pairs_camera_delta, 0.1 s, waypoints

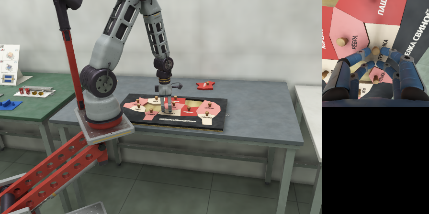R 30 8 1529, 7 89 44, 1 44 -90, 21, tips 19 -18 146, 18 20 146, -18 10 146, -18 -9 146. Base. Camera 739, -6 -89 -45

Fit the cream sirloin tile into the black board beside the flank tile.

position x=+0 y=-1 z=+0 grip=+1 thumb thumb_x=+0 thumb_y=+0 thumb_z=+0 index index_x=+0 index_y=+1 index_z=+0 middle middle_x=+0 middle_y=+7 middle_z=+0 ring ring_x=+0 ring_y=-7 ring_z=+0 | base forward=+0 left=+0 turn_left=+0.0
